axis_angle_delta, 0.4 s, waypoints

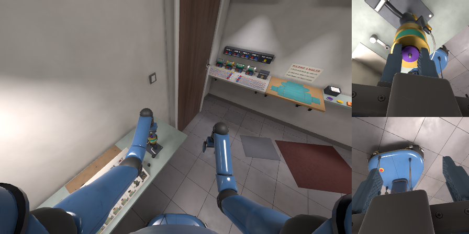R 508 -224 233, 0 0 -100, 0 -100 0, 94. L 631 192 213, 0 0 -100, -5 -100 0, 26. Base. Camera 111 2 962, 69 2 -72, 2 -100 0

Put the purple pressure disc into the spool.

right position: 0.0 0.0 0.0
left position: 0.0 0.0 0.0; rotation: -0.16 -0.20 -0.97 0.4; gripper: 4.1
base: 0.0 0.0 0.0
